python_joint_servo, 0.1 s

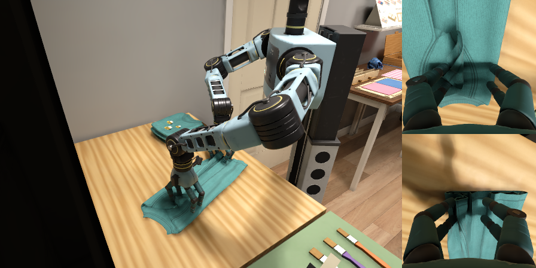R joints 64 5 -101 100 -116 80 133, 287 73 28, -4 3 -100, -83 56 5, 45, tips 18 -31 131, 19 31 131, -19 30 131, -19 -31 131. L joints 83 69 -113 105 79 -65 5, 407 344 32, -4 3 -100, -83 56 5, 70, tips 19 43 131, 19 -43 131, -19 -43 131, -19 43 131. Torso joints 720. Base. Camera 323 979 651, 5 -87 -50, -100 -5 0
right.servo_j([1.119, 0.094, -1.766, 1.743, -2.029, 1.399, 2.320])
right.gripper.move(0.045)
right.move_thumb(0.018, -0.031, 0.131)
right.move_index(0.019, 0.031, 0.131)
right.move_middle(-0.019, 0.030, 0.131)
right.move_ring(-0.019, -0.031, 0.131)
left.servo_j([1.444, 1.206, -1.975, 1.833, 1.372, -1.127, 0.095])
left.gripper.move(0.070)
left.move_thumb(0.019, 0.043, 0.131)
left.move_index(0.019, -0.043, 0.131)
left.move_middle(-0.019, -0.043, 0.131)
left.move_ring(-0.019, 0.043, 0.131)
torso.move(0.720)
base.move(0.000, 0.000, 0.000)

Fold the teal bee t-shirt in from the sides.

right.servo_j([1.112, 0.071, -1.769, 1.745, -2.036, 1.406, 2.344])
right.gripper.move(0.046)
left.servo_j([1.440, 1.252, -1.980, 1.867, 1.355, -1.124, 0.087])
